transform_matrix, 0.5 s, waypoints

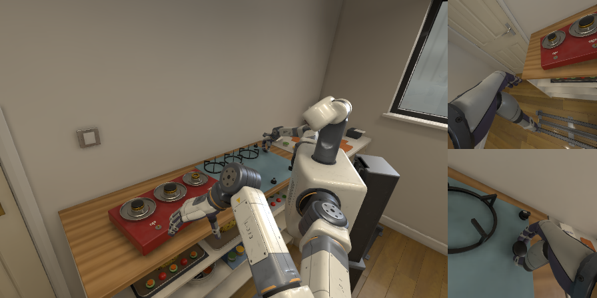R 238 -886 31, 0 0 -100, 55 -84 0, 33, tips 15 22 124, 24 70 125, 6 70 125, -10 41 57, -22 41 52. L 400 300 291, 0 0 -100, -100 0 0, 96, tips 15 12 123, 21 -106 124, 4 -106 125, -13 -107 122, -28 -104 102. Base. Camera 255 729 754, 18 -89 -42, -97 -22 6
right matrix: 0.836 0.548 -0.002 0.238 0.548 -0.836 0.001 -0.886 -0.001 -0.002 -1.000 0.031; gripper: 0.033; thumb: 0.015 0.022 0.124; index: 0.024 0.070 0.125; middle: 0.006 0.070 0.125; ring: -0.010 0.041 0.057; little: -0.022 0.041 0.052
left matrix: 0.002 -1.000 0.000 0.400 -1.000 -0.002 0.000 0.300 0.000 0.000 -1.000 0.291; gripper: 0.096; thumb: 0.015 0.012 0.123; index: 0.021 -0.106 0.124; middle: 0.004 -0.106 0.125; ring: -0.013 -0.107 0.122; little: -0.028 -0.104 0.102
base: 0.000 0.000 0.000

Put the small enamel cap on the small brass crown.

right matrix: 0.828 0.560 -0.002 0.270 0.560 -0.828 0.000 -0.828 -0.001 -0.001 -1.000 0.098; gripper: 0.018; thumb: 0.016 0.037 0.121; index: 0.023 0.061 0.124; middle: 0.006 0.061 0.122; ring: -0.011 0.043 0.056; little: -0.021 0.041 0.052
left matrix: 0.002 -1.000 0.000 0.400 -1.000 -0.002 -0.001 0.300 0.001 0.000 -1.000 0.291
base: 0.000 0.001 0.000
